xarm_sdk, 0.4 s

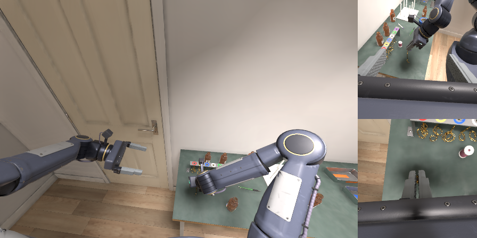R 406 -130 939, 49 2 -87, 3 -100 0, 4. L 379 129 1188, 0 -92 -40, -100 -3 7, 110. Base. Camera 60 -5 1608, 82 -5 -57, -6 -100 0
right.set_servo_cartesian([406.3, -130.0, 938.7, -179.7, -29.6, 1.5])
right.set_gripper_position(34)
left.set_servo_cartesian([378.6, 129.3, 1187.8, 169.7, -66.0, -78.7])
left.set_gripper_position(850)
base.move(0.0, 0.0, 0.0)

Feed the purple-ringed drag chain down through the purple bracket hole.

right.set_servo_cartesian([407.7, -131.1, 1010.2, -180.2, -27.2, 1.7])
right.set_gripper_position(0)
left.set_servo_cartesian([378.6, 129.4, 1187.4, 169.7, -66.0, -78.7])
base.move(-0.1, 0.0, 0.0)
